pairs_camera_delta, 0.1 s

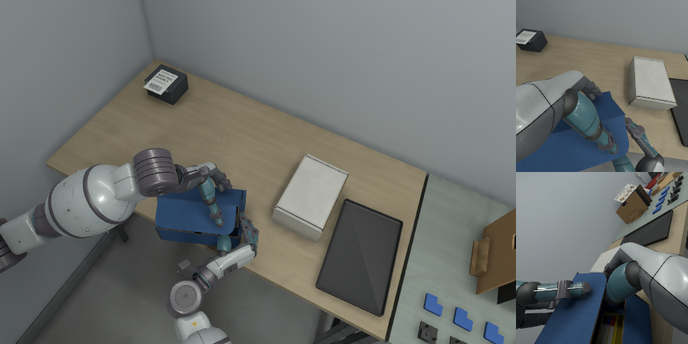R -50 131 938, 3 -75 66, 100 8 4, 0, tips 23 46 152, 29 63 155, 6 64 153. L -97 81 917, 41 72 56, -5 63 -77, 115, tips 21 9 153, 29 -127 154, 6 -126 154. Base. Camera 987, 8 -54 -84

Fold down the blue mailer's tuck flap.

R: position x=+1 y=-1 z=-1 rotation rx=-0.1 ry=-0.1 rz=+0.0 grip=+1 thumb thumb_x=+3 thumb_y=+30 thumb_z=-13 index index_x=+0 index_y=-24 index_z=-11 middle middle_x=+0 middle_y=-8 middle_z=-5 | L: position x=-1 y=+1 z=+12 rotation rx=+2.8 ry=+0.3 rz=+0.0 grip=-12 thumb thumb_x=-3 thumb_y=-7 thumb_z=+1 index index_x=+0 index_y=+0 index_z=+0 middle middle_x=+0 middle_y=+0 middle_z=+0 | base forward=+0 left=+0 turn_left=+0.0
